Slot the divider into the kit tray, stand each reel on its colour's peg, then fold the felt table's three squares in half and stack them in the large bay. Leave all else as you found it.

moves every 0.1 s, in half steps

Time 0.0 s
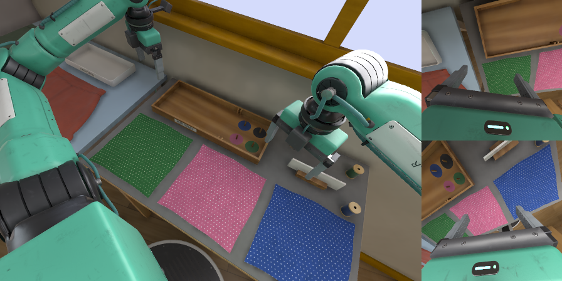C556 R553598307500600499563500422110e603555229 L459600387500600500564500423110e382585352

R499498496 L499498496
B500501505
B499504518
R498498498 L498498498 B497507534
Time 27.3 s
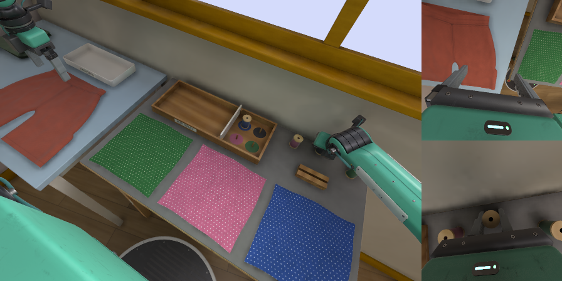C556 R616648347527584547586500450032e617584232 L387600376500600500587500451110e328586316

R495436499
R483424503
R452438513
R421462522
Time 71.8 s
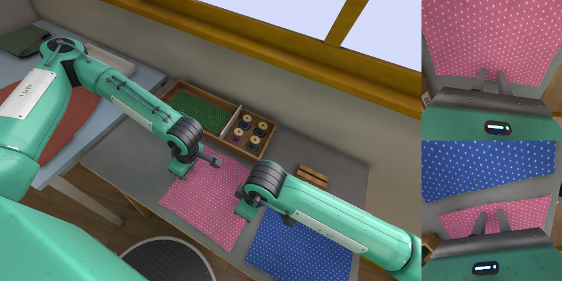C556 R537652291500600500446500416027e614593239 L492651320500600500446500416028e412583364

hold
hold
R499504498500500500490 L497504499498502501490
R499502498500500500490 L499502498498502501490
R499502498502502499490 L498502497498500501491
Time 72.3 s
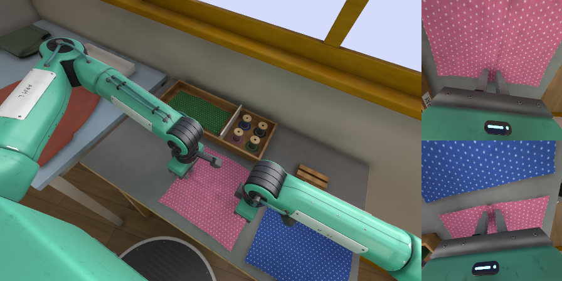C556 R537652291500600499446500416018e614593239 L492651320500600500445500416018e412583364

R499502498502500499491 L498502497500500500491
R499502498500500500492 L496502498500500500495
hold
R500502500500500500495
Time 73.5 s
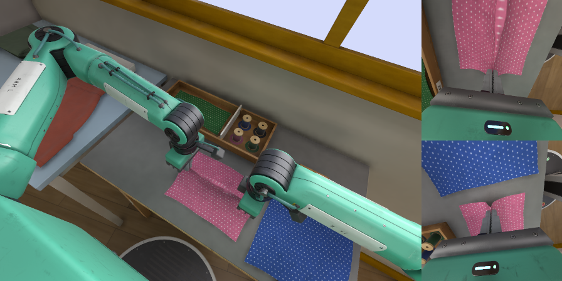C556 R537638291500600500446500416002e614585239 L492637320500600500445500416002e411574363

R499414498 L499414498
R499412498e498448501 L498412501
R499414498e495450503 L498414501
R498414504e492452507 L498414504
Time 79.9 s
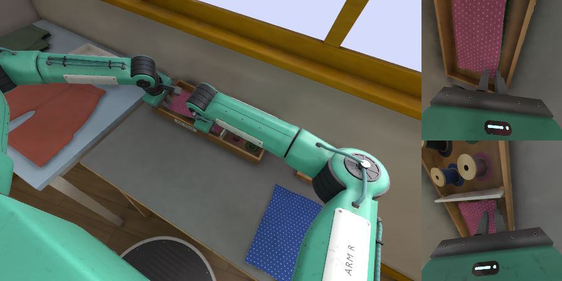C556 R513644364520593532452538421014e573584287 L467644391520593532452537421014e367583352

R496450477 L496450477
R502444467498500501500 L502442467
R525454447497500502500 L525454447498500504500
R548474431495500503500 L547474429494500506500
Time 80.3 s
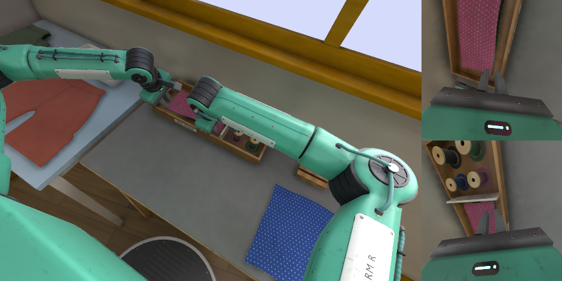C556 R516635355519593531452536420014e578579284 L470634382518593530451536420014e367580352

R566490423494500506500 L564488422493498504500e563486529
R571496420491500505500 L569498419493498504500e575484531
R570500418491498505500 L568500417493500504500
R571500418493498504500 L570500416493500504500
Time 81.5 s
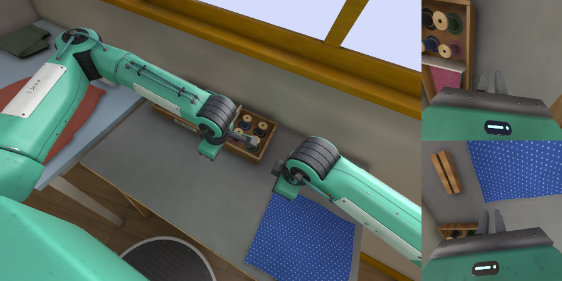C556 R563635302509598515450517415014e618580227 L516634328508599515451517415014e426576362

R569498419490498503500e522498393 L567498420493500504500
R568500422491498505500 L567498420492500502500
R568500422493500504500 L566500418492500502500
R569498419492500502500 L567502420491500505500
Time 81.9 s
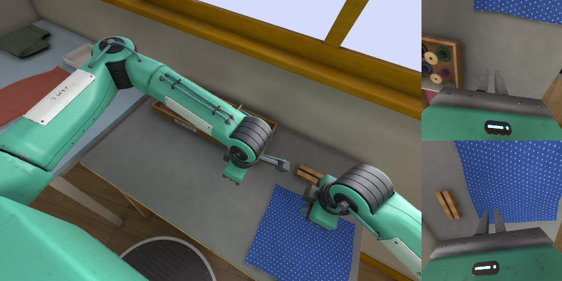C556 R578635284505599510450511414014e622580202 L532634311505599509450510414014e448576357

R569498419492500502500 L569500419491498505500
R567500420490500503500 L567498420493498504500
R568498422490500503500 L566498418494500501500
R566500423493500504500 L564502422494500501500e579508448
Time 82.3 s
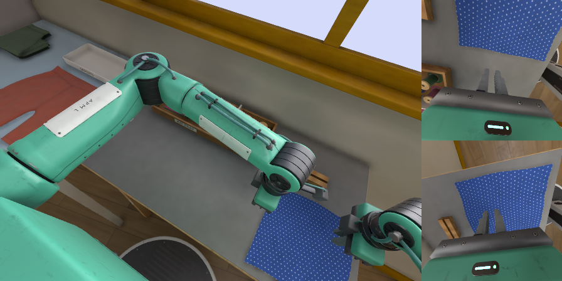C556 R594635267502600503450504413014e619582179 L547635293502600504451504413014e469579347

R560510428493500504500 L559512429492500502500e570512449
R549522442 L548522440494500501500e558516453
R528530468496500500500 L527530466
R507528489 L507528489
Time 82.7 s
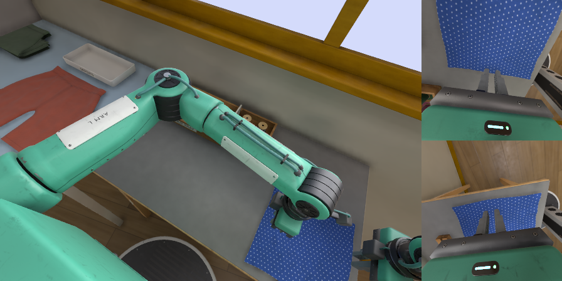C556 R603640256500600500451500413014e615583165 L557640282500600500451500413014e481582337

R497516499 L498518501
L496506500500500500500
hold
hold
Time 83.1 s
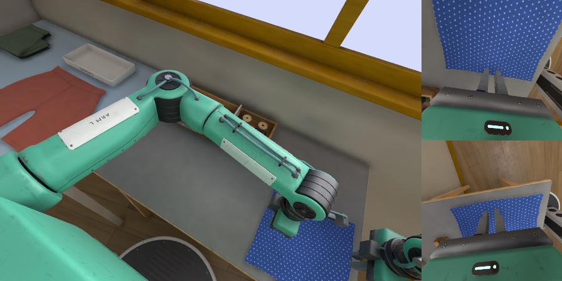C556 R603642256500600500450500413014e615583165 L556642282500600500451500413014e481583337

hold
hold
R497498502 L497498502
R495496503 L495498503
hold
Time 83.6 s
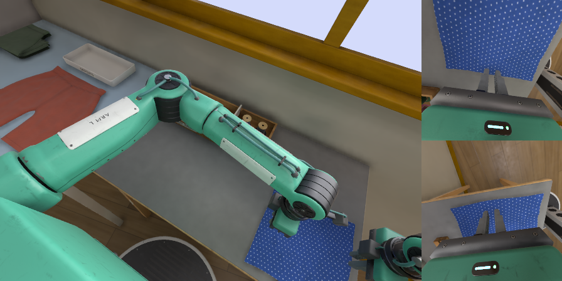C556 R603642257500600500450500413014e615583165 L556642283500600500451500413014e481583337

hold
hold
R495516496500500500514 L495512499500502500514
R491532492500502500500 L492528498500504500500
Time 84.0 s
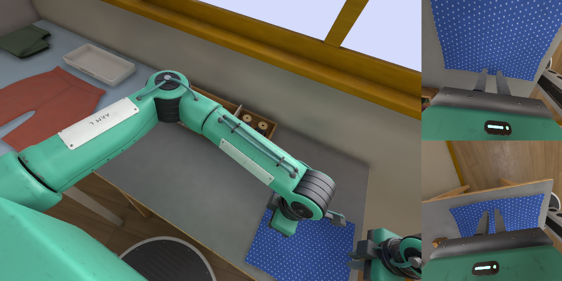C556 R602644256500600500450500413024e615583165 L555644283500600500450500413028e481584338

R490540490500506500500 L492536498500504500500
R490540490 L494536497500504500500
R492532493 L495530499
R496520498 L497518499
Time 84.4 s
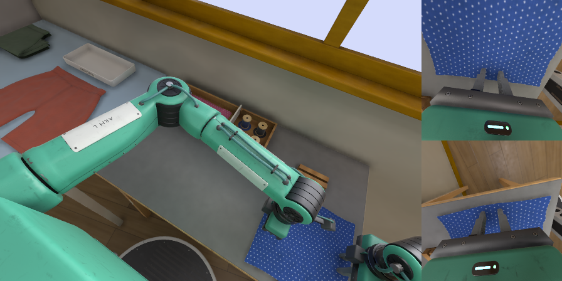C556 R601652255500600500448500415028e615584164 L555651283500600500448500415028e480588338

hold
R497506499 L497504499
hold
hold
R497504499500502500490 L497502499498500501490
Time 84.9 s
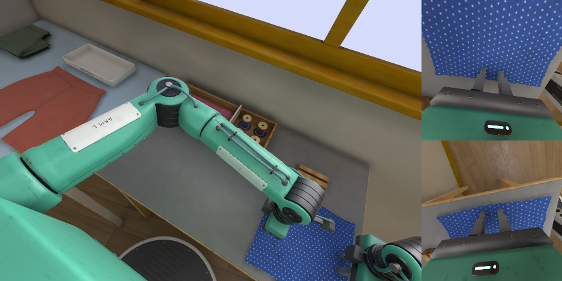C556 R601652255500600499448500415027e615584164 L555651283500600500448500415028e480589338

R497504499502502499490 L497502499498500501490
R498504501502500499490 L497502499500500500490
R498504501500500500491 L496502498500500500491
R498504501500500500493 L496502498498500501491
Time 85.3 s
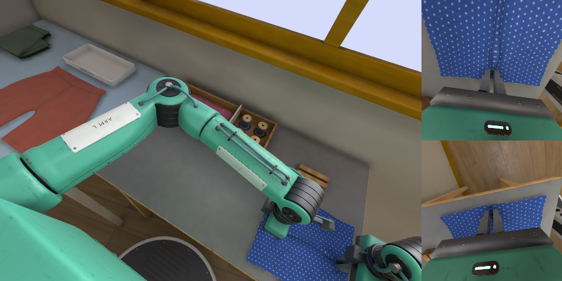C556 R600652255500600499448499415004e615585164 L555651283500600500448500415007e480589338

hold
R500504500502500499495 L497502499500500500495
hold
hold
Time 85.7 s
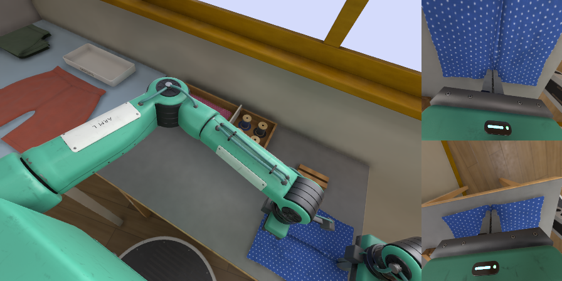C556 R600652255500600500448500415002e615584164 L555651283501600500448500415001e480589338

R500490500 L497488499
R500472500 L497470499
R497448499 L497446499
R496428498 L497430499e503460501
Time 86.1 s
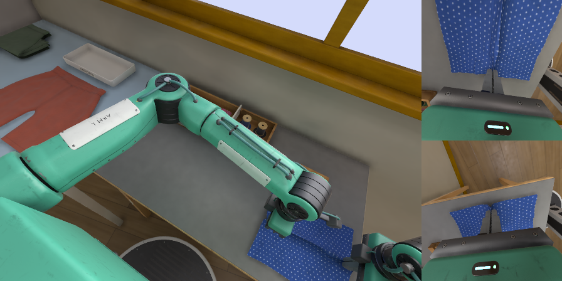C556 R601644255500600500448500415002e615584163 L555643283500600500448500415001e480586338

R497416499e500492500 L497420499e502452499
R497414499e502490503 L497414499
R497412499e501488509 L498410501
R497410499e503486512 L498412501
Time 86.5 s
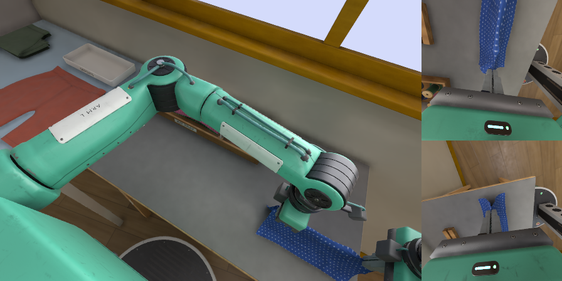C556 R601625255500600500448500415002e615581164 L555624283500600500448500415001e480575338

R497410499e504488516 L496412500
R495412503e506484522 L493412504
R483424523502500499500 L483424523504500500500
R469440546505500497500 L470442547506500499500
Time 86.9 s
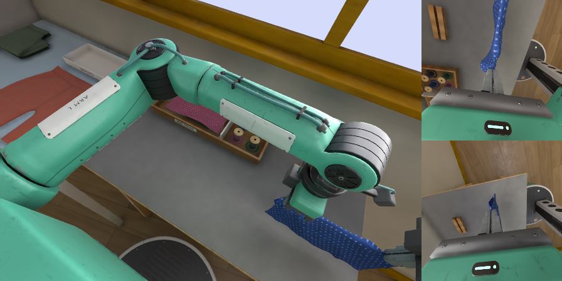C556 R599608258501600502448502415002e616578169 L553607286501600502448502415001e478565338

R455466567508500493500 L455466567507500496500
R446488579508500493500 L448488578508500493500
R444496583510500494500 L446498582510500494500
R445498585511500496500 L447500584510500494500e425494543
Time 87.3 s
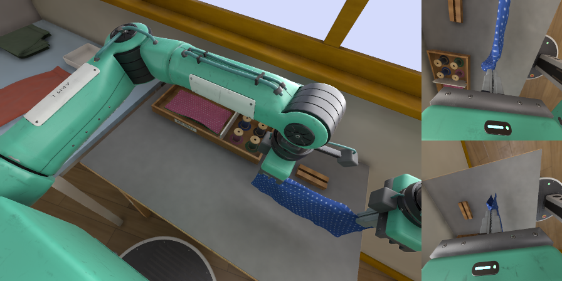C556 R588605276505600508448510415002e620573187 L542604304505600508448510415001e464563348

R446498582511498496500 L446498582510500494500
R446498582510500494500e502480589 L446498582510500494500
R446498582510500494500 L446500582509500495500
R446498582510500494500 L446500582509500495500
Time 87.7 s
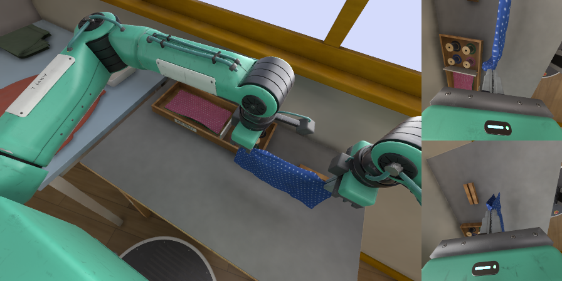C556 R576605294509598515449518416002e621569207 L530604322510598515449518416001e446563356

R446500582510500494500 L447498581510500494500
R446498582512500493500 L447498581510500494500
R444498583512500493500 L446498582510500494500
R446498582510500494500e471486590 L446498582510500494500
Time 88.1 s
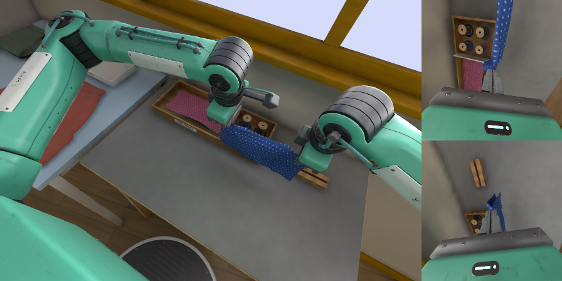C556 R565605313514596522449527418002e617567228 L519604341514596523450527418001e428566361

R446498582510498494500e466484586 L446498582510500494500
R446496582510498494500 L446498582510498494500e420506505
R447498584510500494500 L447498581510498494500
R447498584510500494500 L447498581510500494500
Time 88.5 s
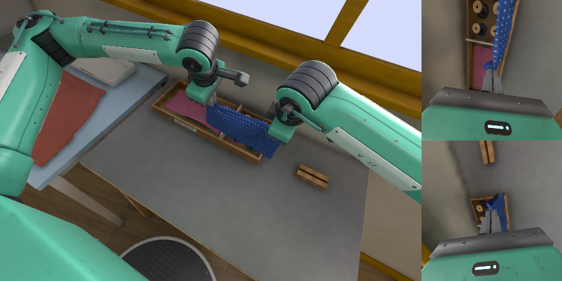C556 R553605332518594529451534420002e608563247 L507604359518594530452535420001e410567362

R446498582512500493500 L448500583510500494500
R447498581512500493500 L448498583510500494500
R447498581511500496500 L447498581510500494500
R447498581511498496500 L447498581510500494500e436514488
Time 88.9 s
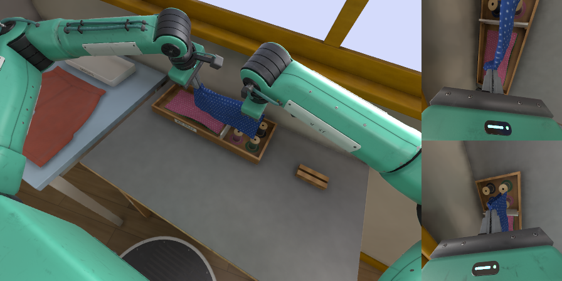C556 R541605351522590536453543423002e597562264 L495604378523590537453543423001e393571361

R447498581510498494500 L449498580510500494500e439510486
R449498580512500493500 L450498582510500494500e448510486
R449498580512500493500 L451500579510500494500
R453502578510500494500 L453502575510500494500
